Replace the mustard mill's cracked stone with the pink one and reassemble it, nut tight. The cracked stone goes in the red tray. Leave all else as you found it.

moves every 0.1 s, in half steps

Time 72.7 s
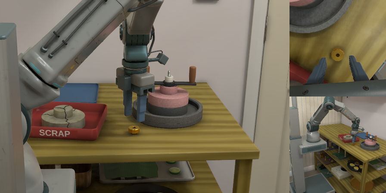C518 R490616553500600500561500421046e495511478

R498508500
R500500500
hold
hold
R500500500
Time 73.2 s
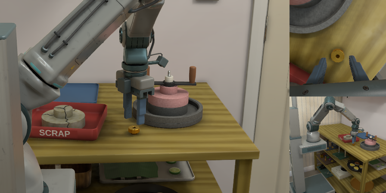C518 R490617553500600500561500421046e495511478

R500510500
R500530500
R502542500
R500536500
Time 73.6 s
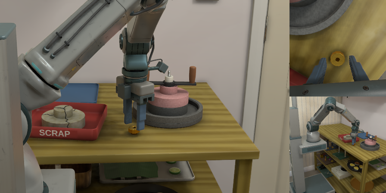C518 R490622553500600500561500421046e497513480

R500522500
R500510500
hold
hold
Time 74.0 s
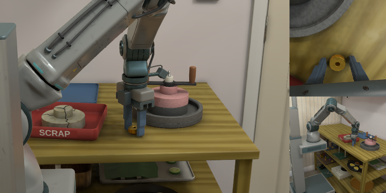C518 R490625553500600500561500421046e497515481

R500498500500500500460
R500500500500500500460
R500500500500500500460
hold
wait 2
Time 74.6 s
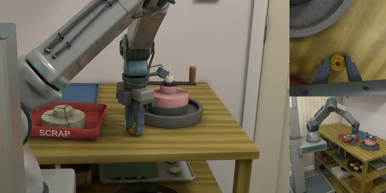C518 R490625553500600500561500421030e497515481

R500486500
R500468500
R501440504500498500500e487480478
R507416509500494500500e486476473
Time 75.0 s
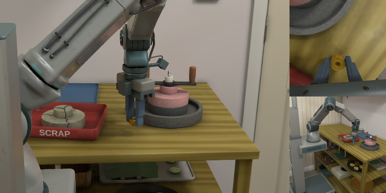C518 R491616554500600500562500422030e496512479

R515404521500488500500e487480480
R521404534500482500500e491490492
R531412548500476500500
R537420557500470500500
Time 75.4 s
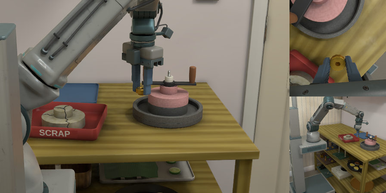C518 R496597562500600500573500431030e494510477

R544430566500466500500
R549438573500464500500
R552446577500462500500
R554456578500460500500
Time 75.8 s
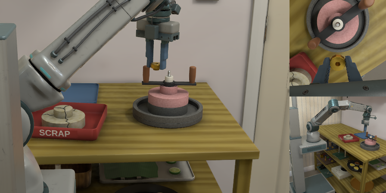C518 R506584577499600499588500453030e496517487

R552472577502460498500
R547490571502464498500
R533510546502476498500
R516524523
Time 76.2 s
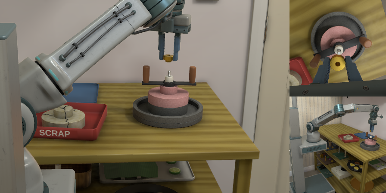C518 R515584589500600500596500473030e497527502

R507518507500496498500
hold
R498500500500500500500
hold
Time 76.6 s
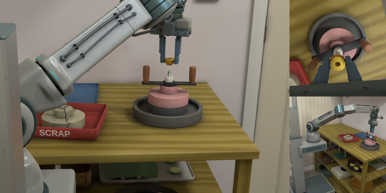C518 R515586590500600500597500474030e497528503

hold
R500512502
R502524500
R502528500
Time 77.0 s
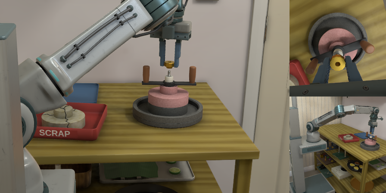C518 R515589590500600500597500474030e497529503

R500522500
R500518500e511512498
R500516500
R500512500
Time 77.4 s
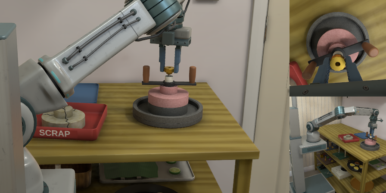C518 R515593589500600500597500474030e499531502

R500504500
hold
hold
R502498502500526500500
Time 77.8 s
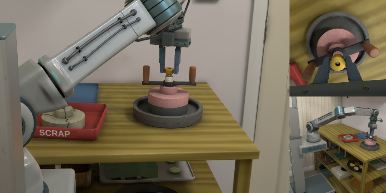C518 R515593589500600500596500473030e499531502

R502498502500556500500
R500498502500586500500
R500498502500606500500
R500500502500614500500e485484504
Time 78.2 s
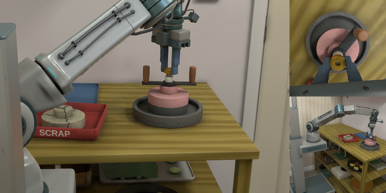C518 R515593589500600500561500420030e497528503

R500500502502616500500
R500500502502618502500
R500500502500618502500
R500500502502616500500e483484505
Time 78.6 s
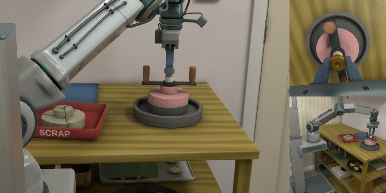C518 R515593589500600500482500402030e493525504

R500500502502616500500
R500500502502616502500
R500500502502616502500
R500500502502616500500e483486507
